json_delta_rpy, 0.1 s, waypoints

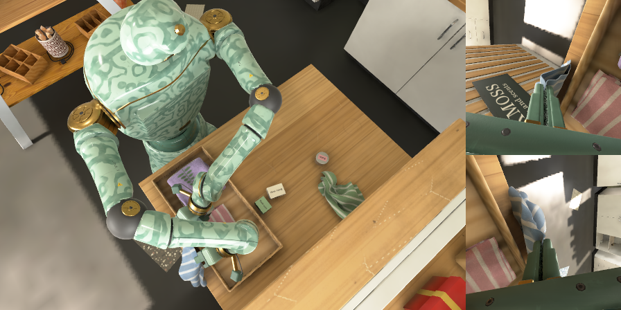R 579 -286 116, -26 -64 -73, -10 -73 67, 2. L 490 -270 115, 10 -68 -73, 9 73 -67, 2. Base. Camera 648 -203 1011, -25 24 -94, 71 71 -1

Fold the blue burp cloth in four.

{"right": {"position": {"x": 5.2, "y": 43.3, "z": -16.6}, "rotation": {"roll": 2.2, "pitch": -0.2, "yaw": 0.0}, "grip": 0.01}, "left": {"position": {"x": 4.6, "y": 43.7, "z": -16.3}, "rotation": {"roll": 2.5, "pitch": -0.1, "yaw": 0.0}, "grip": 0.01}, "base": {"forward": 0.2, "left": -0.6, "turn_left": 0.0}}
